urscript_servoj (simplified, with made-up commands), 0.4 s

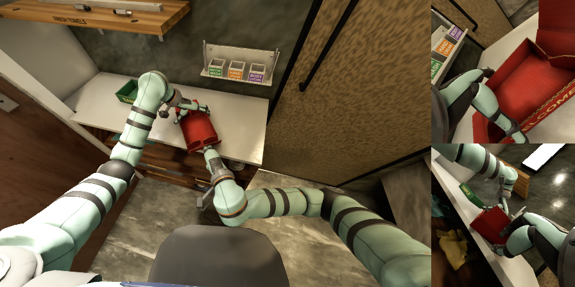R joints 46 24 -73 127 -3 -100 102, 412 52 842, 60 22 -77, 72 27 64, 12, tips 13 22 104, 13 56 105, 5 37 63. L joints 51 21 -7 86 89 -114 1, 577 130 833, -2 3 -100, -41 91 4, 81, tips 12 30 90, 18 -110 90, 4 -108 93. Torso joints 180. Base. Camera 177 5 1283, 54 4 -84, 6 -100 -1
right: servoj([0.8063, 0.4151, -1.2804, 2.2135, -0.0470, -1.7471, 1.7763])
right: rq_move(218)
right: set_thumb([0.013, 0.022, 0.104])
right: set_index([0.013, 0.056, 0.105])
right: set_middle([0.005, 0.037, 0.063])
left: servoj([0.8979, 0.3663, -0.1198, 1.5009, 1.5588, -1.9952, 0.0249])
left: rq_move(0)
left: set_thumb([0.012, 0.030, 0.090])
left: set_index([0.018, -0.110, 0.090])
left: set_middle([0.004, -0.108, 0.093])
set_torso([0.180])
set_base([0.000, 0.000, 0.0000])

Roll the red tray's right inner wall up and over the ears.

right: servoj([0.9087, 0.3767, -1.2010, 2.1093, 0.0459, -1.6892, 1.7456])
right: set_index([0.012, 0.056, 0.105])
left: servoj([0.8886, 0.3609, -0.1137, 1.4956, 1.5516, -1.9809, 0.0008])
left: set_thumb([0.011, 0.025, 0.094])
left: set_index([0.019, -0.108, 0.091])
left: set_middle([0.005, -0.106, 0.094])
set_base([0.000, 0.000, 0.0002])
